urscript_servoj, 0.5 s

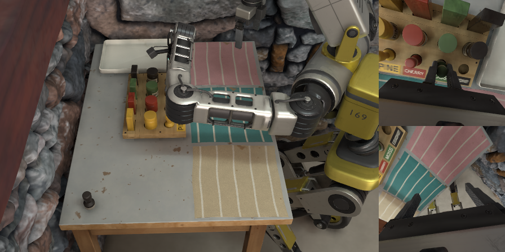R joints 147 20 -122 108 -40 73 -115, 345 -61 197, 0 0 -100, 0 -100 0, 110. L joints 94 32 -91 94 79 -92 95, 513 153 61, 22 15 -97, 56 -83 0, 23. Torso joints 235. Base. Camera -120 994 1004, 37 -57 -74, -84 -54 0
servoj([2.5678, 0.3530, -2.1226, 1.8914, -0.6945, 1.2816, -2.0093]) # right
rq_move(0) # right
servoj([1.6468, 0.5656, -1.5968, 1.6328, 1.3732, -1.6041, 1.6598]) # left
rq_move(202) # left
set_torso([0.235])
set_base([0.000, 0.000, 0.0000])

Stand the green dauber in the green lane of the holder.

servoj([1.6305, 0.5658, -1.6031, 1.6353, 1.3585, -1.5906, 1.6652]) # left
rq_move(233) # left
set_base([0.000, 0.000, 0.0001])
